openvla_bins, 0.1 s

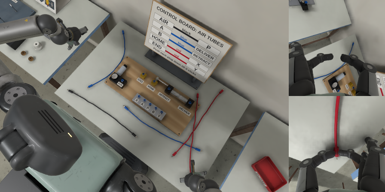R 253 445 1089, 11 29 95, 99 -13 -8, 6, tips 0 -13 129, 23 79 145, 0 11 131, -23 77 145. L -346 -329 1093, 9 -30 95, 84 -49 -23, 17, tips 0 18 129, 23 -95 135, 0 -16 131, -23 -95 135. Base. Camera 1182, -1 -30 -95

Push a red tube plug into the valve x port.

128 128 128 128 128 128 19 128 127 128 128 128 128 128 129 128 128 128 128 128 128 128 128 128 128 34 128 128 128 128 128 128 128 128 128 128 128 128 128 128 128
